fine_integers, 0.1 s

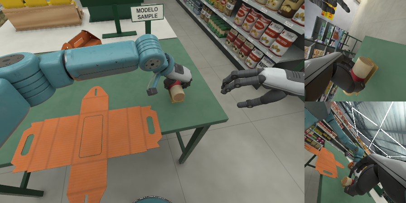R 415 -220 180, 19 54 -82, 28 77 57, 55, tips 15 12 125, 21 81 125, 4 82 125. L 553 -89 75, 35 4 -94, -13 99 0, 39, tips 16 -19 124, 21 -72 125, 4 -73 125. Base. Head 0 53. Camera 180 0 466, 61 0 -79, 0 -100 0
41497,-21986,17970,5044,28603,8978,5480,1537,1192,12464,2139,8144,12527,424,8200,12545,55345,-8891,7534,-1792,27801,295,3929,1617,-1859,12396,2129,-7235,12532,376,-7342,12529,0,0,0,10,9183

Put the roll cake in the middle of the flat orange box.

41484,-21991,17976,5046,28605,8954,5488,1540,1181,12463,2156,8172,12524,376,8213,12541,51431,-5029,7229,-943,27927,150,2440,1641,-2937,12232,2104,-6593,12438,384,-6895,12418,-7,6,0,8,9183
